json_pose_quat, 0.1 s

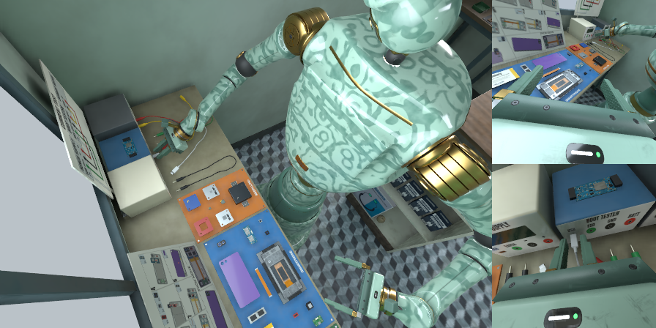R 515 -380 48, 83 -7 -55, -8 -100 0, 24. L 263 330 176, 54 -79 -29, -82 -58 3, 110. Base. Camera 536 182 961, -29 -34 -90, -84 54 7
{"right": {"position": [0.515, -0.380, 0.048], "rotation": [0.020, 0.881, -0.037, 0.471], "gripper": 0.024}, "left": {"position": [0.263, 0.330, 0.176], "rotation": [0.286, 0.718, -0.361, 0.521], "gripper": 0.110}, "base": [0.000, 0.000, 0.000]}

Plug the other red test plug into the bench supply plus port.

{"right": {"position": [0.514, -0.380, 0.048], "rotation": [0.018, 0.881, -0.033, 0.471]}}
